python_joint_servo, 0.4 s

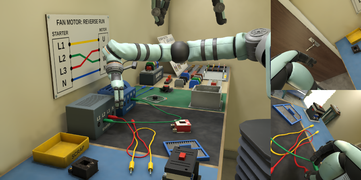R joints 79 45 -54 60 139 -95 -38, 600 -157 95, 0 0 -100, -5 100 0, 22, tips 13 22 105, 20 56 105, 5 57 105. L joints 134 95 -88 106 131 -101 71, 468 311 392, 0 0 -100, -100 0 0, 80, tips 13 6 105, 18 -86 105, 3 -86 105. Torso joints 220. Base. Camera 558 702 391, -2 -96 -27, -100 2 -1
right.servo_j([1.375, 0.793, -0.937, 1.047, 2.423, -1.663, -0.662])
right.gripper.move(0.022)
right.move_thumb(0.013, 0.022, 0.105)
right.move_index(0.020, 0.056, 0.105)
right.move_middle(0.005, 0.057, 0.105)
left.servo_j([2.345, 1.653, -1.537, 1.850, 2.283, -1.757, 1.245])
left.gripper.move(0.080)
left.move_thumb(0.013, 0.006, 0.105)
left.move_index(0.018, -0.086, 0.105)
left.move_middle(0.003, -0.086, 0.105)
torso.move(0.220)
base.move(0.000, 0.000, 0.000)

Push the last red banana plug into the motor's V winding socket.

right.servo_j([1.287, 0.992, -0.989, 1.390, 2.206, -1.300, -0.370])
right.move_thumb(0.012, 0.022, 0.105)
right.move_index(0.020, 0.057, 0.105)
left.servo_j([2.346, 1.653, -1.537, 1.848, 2.285, -1.759, 1.245])
left.move_thumb(0.013, 0.007, 0.105)
left.move_index(0.018, -0.086, 0.106)
